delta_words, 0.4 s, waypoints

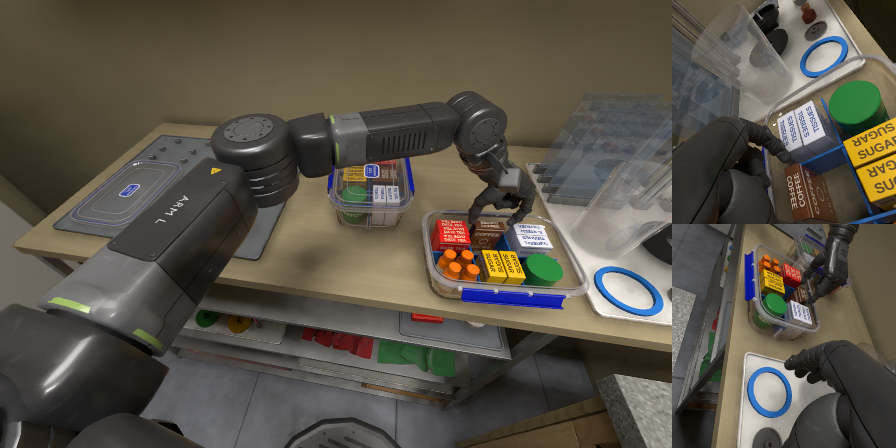R 592 316 162, -1 100 0, -83 -1 56, 96, tips 15 -12 123, 21 106 124, 4 106 125, -13 107 122, -28 104 102. L 291 394 368, -1 100 1, -100 -1 -7, 36, tips 10 -12 125, 21 -82 126, 6 -43 74, -10 -40 66, -21 -39 60. Base. Head 19 43. Camera 1337, -2 74 68, 100 3 0

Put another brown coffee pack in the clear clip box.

R right 0 tipaway 0t500500500i500500500 L left 64 up 36 away 39 ccw 7 open 2t504501500i495500500m500500500r500500500l500500500 B500500500
